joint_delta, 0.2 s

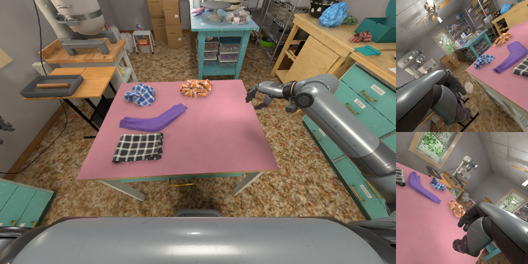R joints 9 64 -5 124 74 -52 -5, 562 -243 305, 23 19 -95, 73 62 30, 30, tips 17 24 124, 26 70 125, 6 70 125, -15 70 121. L joints -11 49 59 97 79 -89 -35, 375 662 335, 25 -5 -97, -96 15 -25, 30, tips 17 -23 123, 26 -70 125, 6 -70 125, -15 -70 121. Torso joints 640. Base. Head 0 54. Camera 123 0 700, 58 0 -81, 0 -100 0

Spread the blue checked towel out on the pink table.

R500500500499500500500501t500500500i500500500r500500500 L506489475532476521538501t500501500i500500500m500500500r500500500 B500500500
